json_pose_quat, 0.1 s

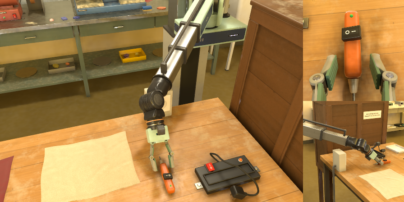R 780 -507 27, 72 -5 -69, -7 -100 0, 48. Camera 1330 -720 750, -76 24 -60, 30 95 -1
{"arm": {"position": [0.780, -0.507, 0.027], "rotation": [0.012, 0.919, -0.032, 0.392], "gripper": 0.048}}

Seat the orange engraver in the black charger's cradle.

{"arm": {"rotation": [0.014, 0.919, -0.036, 0.392], "gripper": 0.008}}
